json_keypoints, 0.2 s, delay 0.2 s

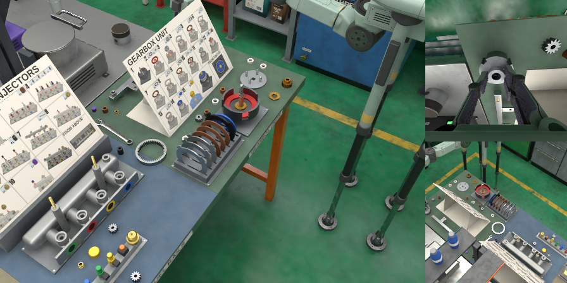R 896 229 55, 3 26 -97, -100 8 -1, 32. Base. Camera -29 1415 1143, 35 -54 -77, -85 -53 -1
{"arm": {"points": [892.4, 198.2, 170.8, 921.7, 227.2, 55.1, 869.5, 231.4, 54.8]}, "base": [0.0, 0.0, 0.000]}

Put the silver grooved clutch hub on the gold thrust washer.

{"arm": {"points": [890.9, 194.1, 206.7, 904.0, 224.4, 90.9, 884.0, 226.1, 90.8]}}
